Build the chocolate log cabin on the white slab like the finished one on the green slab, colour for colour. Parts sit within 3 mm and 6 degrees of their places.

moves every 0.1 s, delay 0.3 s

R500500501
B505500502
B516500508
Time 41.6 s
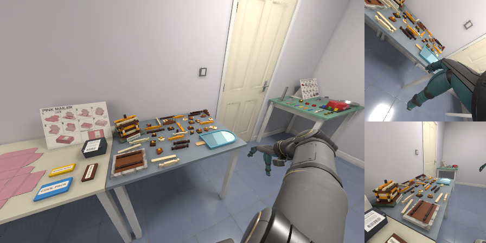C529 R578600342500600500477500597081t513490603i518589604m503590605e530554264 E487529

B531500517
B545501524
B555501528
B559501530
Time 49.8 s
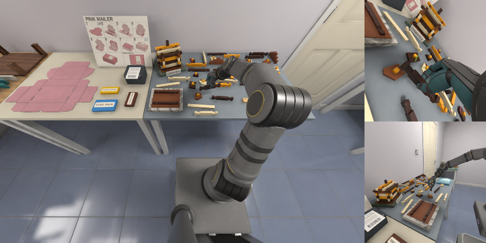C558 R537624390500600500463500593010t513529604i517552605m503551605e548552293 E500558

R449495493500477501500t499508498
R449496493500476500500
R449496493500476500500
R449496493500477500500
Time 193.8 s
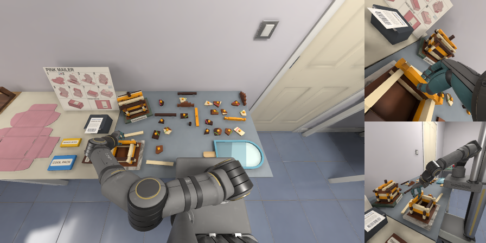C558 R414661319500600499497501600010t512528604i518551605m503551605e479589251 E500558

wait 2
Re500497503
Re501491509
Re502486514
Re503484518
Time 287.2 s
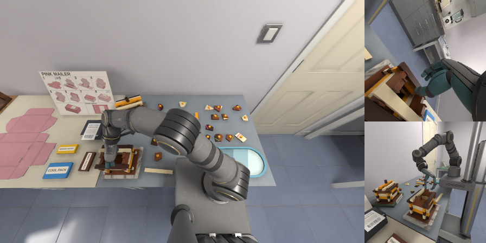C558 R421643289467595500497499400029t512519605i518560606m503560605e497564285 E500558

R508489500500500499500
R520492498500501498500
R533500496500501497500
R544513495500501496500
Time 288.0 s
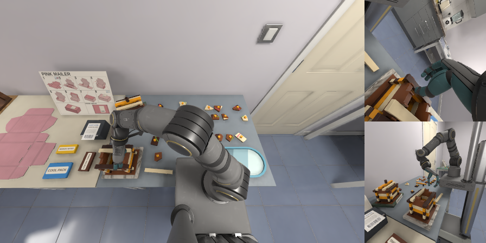C558 R433643288471596500496499400029t512519605i518560606m503560605e503558282 E500558

R551536494500501495500
R547537495500501495500
R542538495500501495500
R531538496
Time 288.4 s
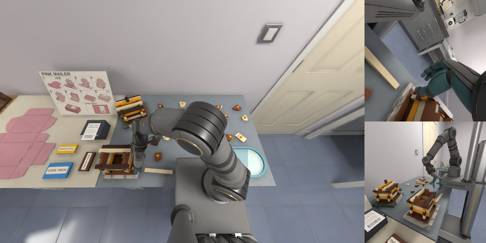C558 R452655286477597501494499400029t512519605i518560606m503560605e508555282 E500558

R520535498
R510528499500500499500
R504520500
R501511500
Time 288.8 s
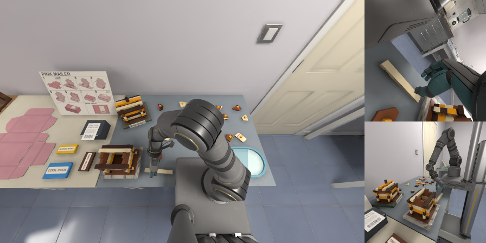C558 R465669284482598501493500400029t512519605i518560606m503560605e507556284 E500558

hold
hold
hold
hold
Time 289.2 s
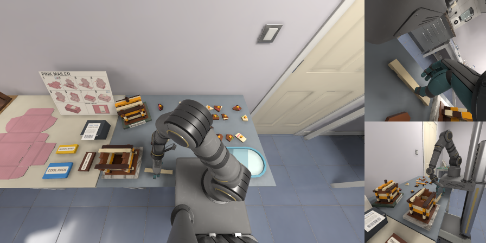C558 R467676284482598501493500400029t512519605i518560606m503560605e503560288 E500558

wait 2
R501506501
R501512501
R501517501
R501517501t500506500i500496500m500497500
R501514501t500508500i500494500m500495500
R501509500t500508499i500494499
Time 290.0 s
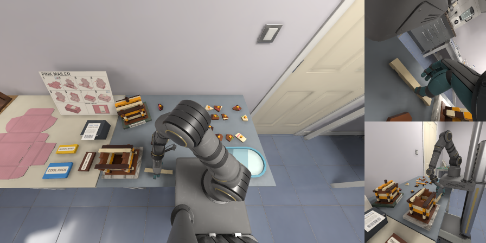C558 R467678284483598501493500400029t512519605i518560606m503560605e502562289 E500558

Rt500507499i500493499m500495500
Rt500501500i500499500m500495500
R501500501t501503499i500499500m501500500
Rt501508498i500496499m500500499
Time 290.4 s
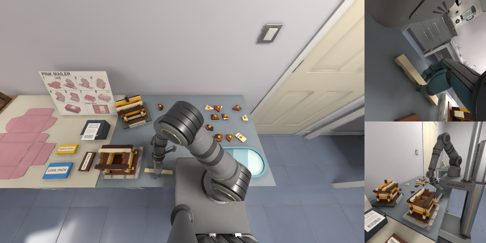C558 R467684284482598501493500400018t512525605i518555606m503556605e499565291 E500558

Rt501510497i500495498m500499499
Rm500497499
Ri499494498
R501499500
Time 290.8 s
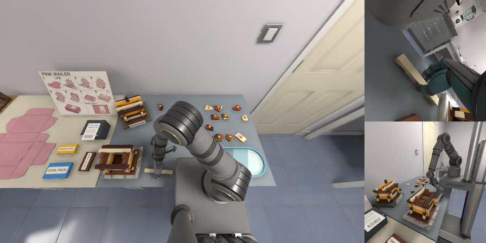C558 R467684284482598501493500400017t512525605i518554606m504555605e499565291 E500558

R501492500
R501484500
R501470501
R501458500
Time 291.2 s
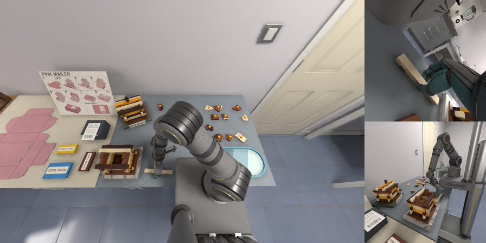C558 R467684284482598501493500400016t512526604i517554605m503555605e499565291 E500558

R500446500
R498439499
R493437499500499499500
R484439498500498499500
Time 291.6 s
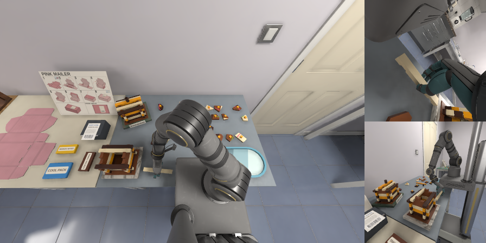C558 R467675284482598501493500400016t512526604i517554605m503555605e504559287 E500558

R469448500500497500500
R455459503499497500500
R445471506499497500500
R439480507
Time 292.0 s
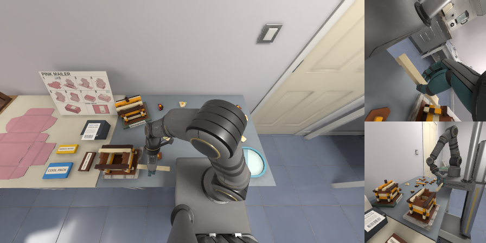C558 R464653283483598502494501400016t512526604i517554605m503555605e516550279 E500558

R437487508500498501500
R436491509500498501500
R437495509
R440501509500499501500
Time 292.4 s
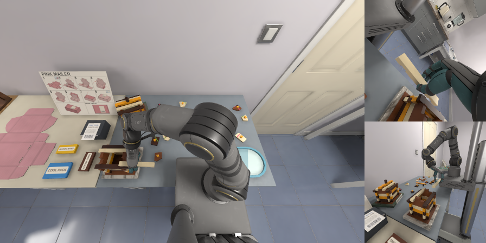C558 R446641285483599500497500400016t512526604i517554605m503555605e510553279 E500558

R454511507
R469520505
R485521503
R494517502500500501500
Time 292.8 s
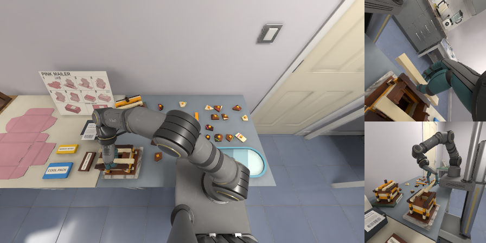C558 R423639287484599500499500400016t512526604i517554605m503555605e495565284 E500558

R499511501
R501507501
hold
hold
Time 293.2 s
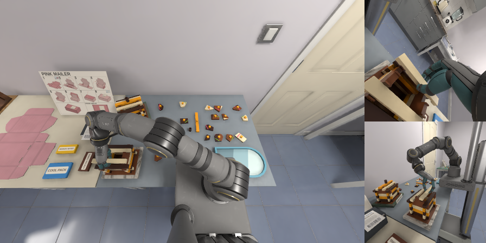C558 R415645288483599500500500400016t512526604i517554605m503555605e489574286 E500558

hold
hold
hold
hold
hold
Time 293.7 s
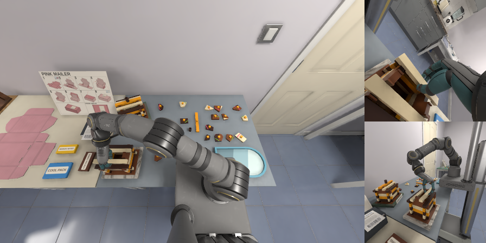C558 R415647289483599500500500400016t512526604i517554605m503555605e488575286 E500558

R501501504500499502500
R501504507500498503500
R501506507
R501507504
R501507501
R501508500
hold
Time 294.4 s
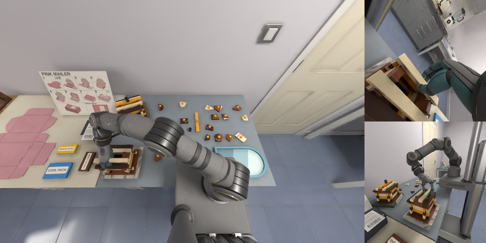C558 R415649290481598500501500400016t512526604i517554605m503555605e488576287 E500558

hold
hold
hold
hold
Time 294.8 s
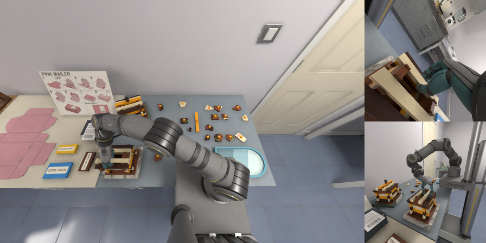C558 R415651290480598500501500400016t512526604i517554605m503555605e487577287 E500558

hold
hold
Rt500504499i500497499m500498499
Rt501500500i500499500m500499500
Rt500499500i500501500m500501500
Rt500499500i500502500m500502500
Rt500498500i500503500m500503500
Rt500497500i500503500m500503500
Rt500496500i500503500m500503500
Rt500496500
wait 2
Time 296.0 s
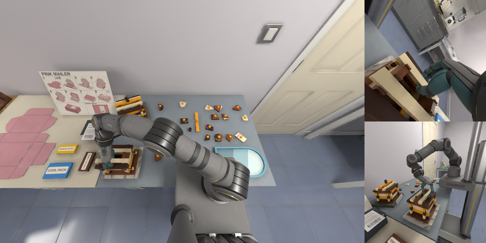C558 R415652290480598500501500400023t512522605i517558605m503558605e487577287 E500558

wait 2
R501495501
R501488501
R505480504500502500500
R513474508500505500500
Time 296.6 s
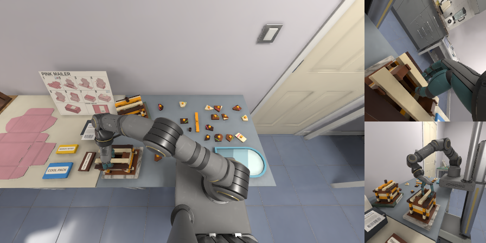C558 R415652290480598500501500400028t512519605i517559605m503560605e487577287 E500558

R525474516500510499500
R537481524500514498500
R545492530500518498500
R548501533500519497500
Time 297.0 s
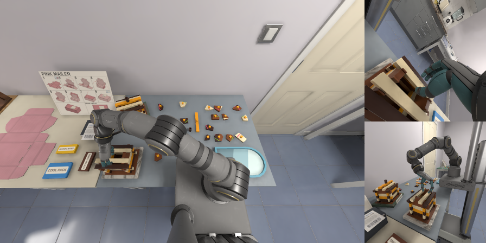C558 R417645292480598501498500400028t512519605i517559605m503560605e490573287 E500558

R549507533499520497500
R549510534499520497500
R549512533499520497500
R549513533499519497500
